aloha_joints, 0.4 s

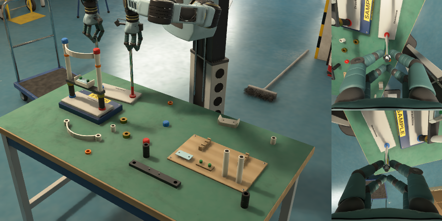R joints 108 54 -106 111 100 -86 45, 444 -212 1026, -1 0 -100, 99 17 -1, 9, tips 18 -12 131, 19 12 131, -19 7 128, -19 -6 128. L joints 106 17 -98 117 -77 81 -41, 320 -12 1025, 0 1 -100, -76 -66 0, 8, tips 19 12 130, 19 -12 131, -19 -7 128, -19 5 128. Torso joints 729. Base. Camera 1052 1642 1787, -41 -75 -52, -88 48 0
[1.855, 0.301, -1.703, 2.047, -1.350, 1.413, -0.717, 0.07, 0.019, 0.012, 0.130, 0.019, -0.012, 0.131, -0.019, -0.007, 0.128, -0.019, 0.005, 0.128, 1.890, 0.950, -1.848, 1.942, 1.739, -1.493, 0.787, 0.08, 0.018, -0.012, 0.131, 0.019, 0.012, 0.131, -0.019, 0.007, 0.128, -0.019, -0.006, 0.128, 0.729, 0.000, 0.000, 0.000]

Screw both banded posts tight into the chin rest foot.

[1.788, 0.323, -1.657, 2.006, -1.395, 1.476, -1.778, 0.00, 0.019, 0.003, 0.126, 0.019, 0.004, 0.123, -0.019, 0.002, 0.124, -0.019, -0.004, 0.123, 1.938, 0.963, -1.892, 2.020, 1.750, -1.472, 1.877, 0.00, 0.018, -0.005, 0.128, 0.018, 0.000, 0.126, -0.019, 0.004, 0.127, -0.019, -0.003, 0.127, 0.729, 0.000, 0.000, 0.000]
